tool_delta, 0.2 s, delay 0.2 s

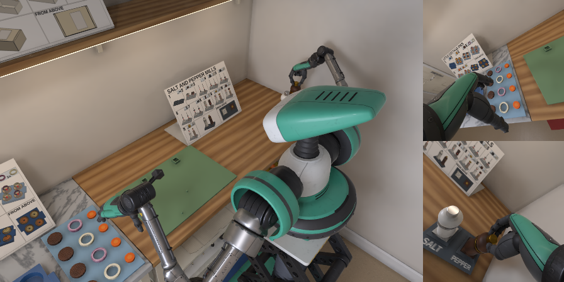R 461 854 1469, 0 100 -1, -84 1 54, 16, tips 16 32 124, 24 63 125, 6 64 125, -10 40 62, -21 39 56. L -263 798 555, 0 100 0, 88 0 -47, 96, tips 15 12 123, 21 -106 124, 4 -106 125, -13 -107 122, -28 -104 102. Base. Camera 1037, 0 65 76, 100 0 0

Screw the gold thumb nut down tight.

R497500499500499563485t500511497i499495499m500493498r500500496l500500497 L500500500
